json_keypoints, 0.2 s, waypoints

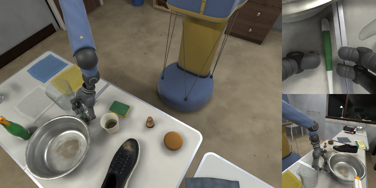R 957 -218 15, 45 -19 -87, -16 -98 13, 25, tips 0 -24 158, 15 23 160, -15 23 160. Camera 1101 328 799, -44 -37 -82, -57 82 -7
{"arm": {"points": [903.5, -195.7, 119.8, 960.5, -196.6, 11.9, 953.5, -240.3, 17.8], "thumb": [0.0, -24.4, 158.1], "index": [15.2, 22.7, 159.7], "middle": [-15.2, 22.7, 159.7]}}

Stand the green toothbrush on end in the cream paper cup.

{"arm": {"points": [905.9, -196.4, 115.3, 960.8, -196.5, 6.3, 954.1, -239.9, 12.0], "thumb": [0.0, -23.7, 157.7], "index": [15.2, 22.8, 159.6], "middle": [-15.2, 22.8, 159.6]}}
